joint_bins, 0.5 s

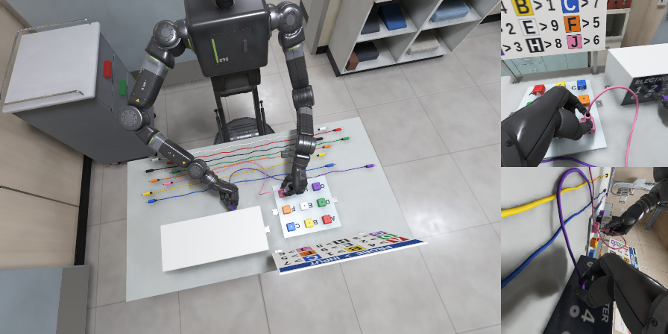R joints 63 41 -93 84 10 -6 -7, 599 -130 45, 84 0 -54, 0 100 0, 3, tips 15 34 124, 16 59 126, 7 45 63, -10 43 56, -22 41 51. L joints 29 13 -19 87 27 -62 40, 581 101 66, 9 -54 -84, -99 -17 0, 2, tips 15 -35 124, 16 -59 125, 7 -45 63, -10 -43 56, -22 -42 51. Torso joints 350. Base. Camera 810 -48 1003, -36 3 -93, 19 98 -5

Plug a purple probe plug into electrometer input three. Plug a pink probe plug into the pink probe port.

129 127 127 126 129 129 128 0 128 132 126 128 124 126 128 128 128 128 128 128 128 128 128 128 128 128 126 128 130 127 0 128 123 126 129 132 126 128 128 128 128 128 128 128 128 128 128 128 128 128
